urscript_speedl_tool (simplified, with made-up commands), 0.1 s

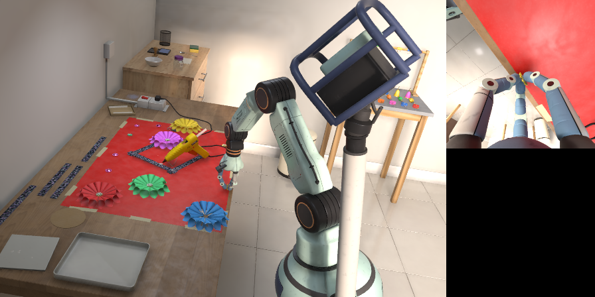R 144 950 1535, 2 100 0, -41 1 91, 4, tips 0 -9 147, 12 7 149, -7 3 147. Base. Camera 1722, 6 45 89, 99 -13 0

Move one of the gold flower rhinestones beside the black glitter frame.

speedl(in_tool([0.035, 0.037, -0.002, 0.00, 0.00, 0.00]), a=5)
rq_move(255)
set_thumb([0.000, 0.000, 0.000])
set_index([0.000, 0.000, 0.000])
set_middle([0.000, 0.000, 0.000])
set_base([0.000, 0.000, 0.00])
